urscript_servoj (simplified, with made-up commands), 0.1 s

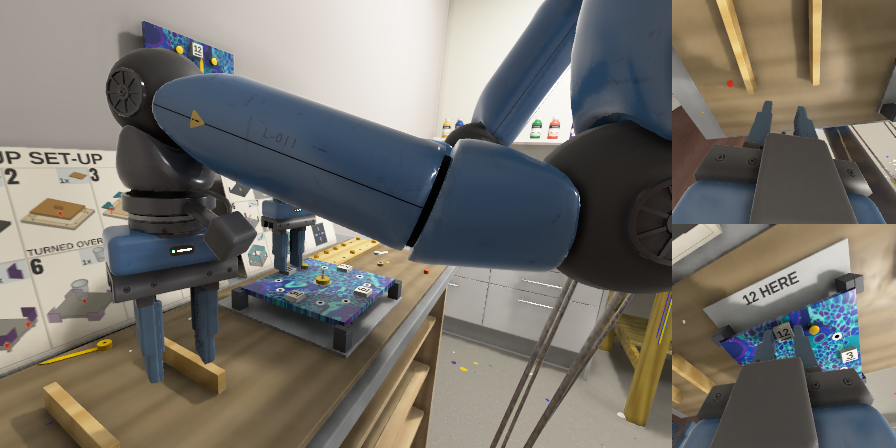R joints -25 22 74 0 -96 38, 520 -7 930, 0 0 -100, -22 -98 0, 28. L joints 15 -3 110 0 -107 -34, 398 304 949, 0 0 -100, -32 -95 0, 34. Torso joints 816. Base. Camera 145 461 1136, 49 -85 -21, -86 -51 5
right: servoj([-0.4433, 0.3761, 1.2989, -0.0020, -1.6744, 0.6622])
right: rq_move(178)
left: servoj([0.2703, -0.0597, 1.9230, 0.0008, -1.8627, -0.5991])
left: rq_move(164)
set_torso([0.816])
set_base([0.000, 0.000, 0.0000])

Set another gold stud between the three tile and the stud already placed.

right: servoj([-0.4380, 0.3768, 1.3073, -0.0019, -1.6831, 0.6569])
left: servoj([0.2705, -0.0598, 1.9212, 0.0009, -1.8613, -0.5993])
